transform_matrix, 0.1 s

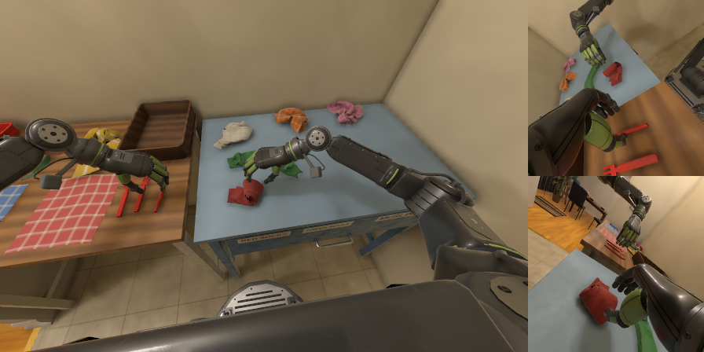R 449 -42 901, 2 35 -94, 8 93 35, 42, tips 15 19 124, 21 75 125, 4 75 125, -12 76 122, -28 78 109. L 436 273 933, -1 0 -100, -9 100 1, 44, tips 15 -17 124, 21 -76 126, 4 -76 125, -13 -77 122, -28 -79 109. Base. Head -8 52. Camera 97 -9 1374, 61 -9 -79, -14 -99 0
right matrix: -0.997 0.079 0.017 0.449 0.079 0.934 0.349 -0.042 0.012 0.349 -0.937 0.901; gripper: 0.042; thumb: 0.015 0.019 0.124; index: 0.021 0.075 0.125; middle: 0.004 0.075 0.125; ring: -0.012 0.076 0.122; little: -0.028 0.078 0.109
left matrix: -0.996 -0.090 -0.011 0.436 -0.090 0.996 0.004 0.273 0.011 0.005 -1.000 0.933; gripper: 0.044; thumb: 0.015 -0.017 0.124; index: 0.021 -0.076 0.126; middle: 0.004 -0.076 0.125; ring: -0.013 -0.077 0.122; little: -0.028 -0.079 0.109
base: 0.000 0.000 0.000
head: -0.141 0.909

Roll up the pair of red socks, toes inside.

right matrix: -0.993 0.115 0.035 0.448 0.120 0.927 0.355 -0.043 0.008 0.356 -0.934 0.895; thumb: 0.015 0.018 0.124; middle: 0.004 0.076 0.125; ring: -0.013 0.075 0.121; little: -0.027 0.077 0.110
left matrix: -0.996 -0.090 -0.011 0.436 -0.090 0.996 0.005 0.272 0.011 0.006 -1.000 0.933
